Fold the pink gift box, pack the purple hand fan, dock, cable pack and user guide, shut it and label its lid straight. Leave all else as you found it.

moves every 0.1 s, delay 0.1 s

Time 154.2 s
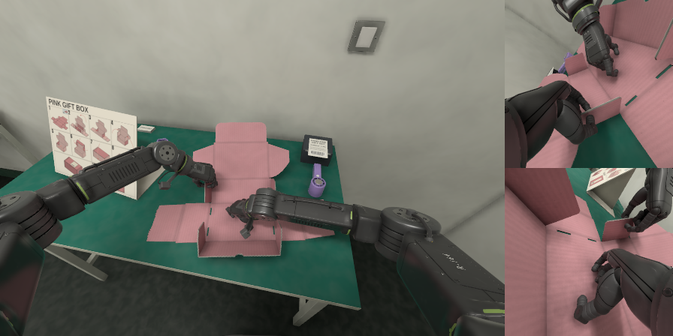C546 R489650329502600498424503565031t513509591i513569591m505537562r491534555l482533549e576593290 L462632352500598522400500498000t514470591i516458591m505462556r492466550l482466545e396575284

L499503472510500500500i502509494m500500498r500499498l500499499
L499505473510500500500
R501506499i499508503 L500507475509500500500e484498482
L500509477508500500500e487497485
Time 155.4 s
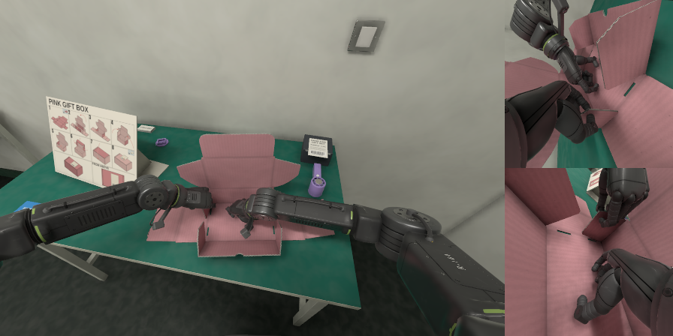C546 R489649329502600498424503565032t513509591i513569591m505537562r491534555l482533549e576593290 L462636337501591542400502498000t514469590i516457592m505462553r491465547l482465543e386575272

R502470498500496500500t501509500i501493501e507483507
R504455497501493501500t500505500i500497499e513475509
R509451493501490501500i501494497m500500499r500500499
R518456487501486501500t500498500i500502499m500500501r500500501
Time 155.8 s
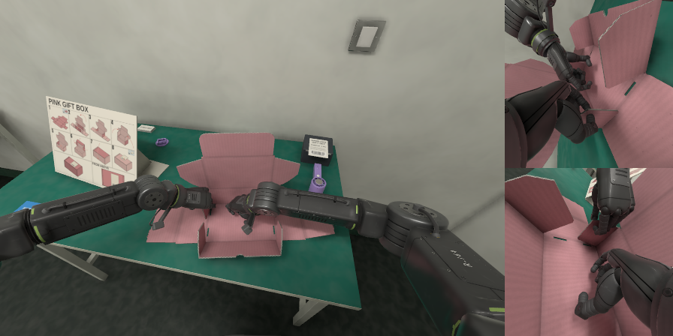C546 R490639329502600499421502561024t513515591i513567592m505537562r491534555l482533549e581587292 L462636336501591542400502498000t514469590i516458591m505462553r491465547l482465543e386575271

R527462481501483501500t501502500i501496500
R534470476500480501500i501495501m500500501r500500501
R538476473500479501500t500503500i500495500 Lt502491495i502510493r500499500
R540481471499478500500t500502500i500495500
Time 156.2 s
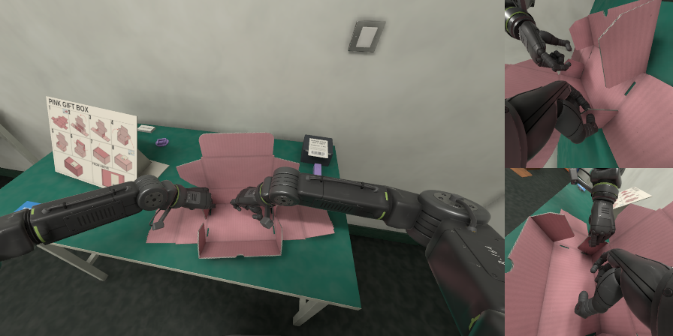C546 R499627322500600501410500543021t514516591i514563592m505537563r491534556l482533549e593579288 L462636336501591542400502498000t514469590i516458591m505462553r491465547l482465543e386575272

R541485471499478500500t500502500
R539491472499478500500
R536500474499480500500t500502500
R525518482499487500500t500502499i501496499m500500499r500500499
